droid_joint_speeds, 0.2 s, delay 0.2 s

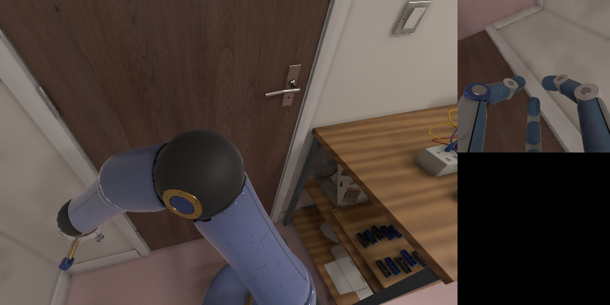R joints -45 23 15 111 -54 17 61, 399 458 769, 44 41 -80, 58 55 60, 26, tips 0 -21 147, 18 11 147, -18 10 147. Torso joints 306. Base. Head -15 44. Camera 19 130 1335, 70 -19 -69, -26 -97 0

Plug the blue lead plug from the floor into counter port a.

[0.02, -0.01, 0.02, 0.00, 0.02, 0.01, -0.02, 0.81, 0.000, 0.000, 0.000, 0.000, 0.000, 0.000, 0.000, 0.000, 0.000, -0.091, 0.000, 0.000, 0.00, 0.00, 0.00]
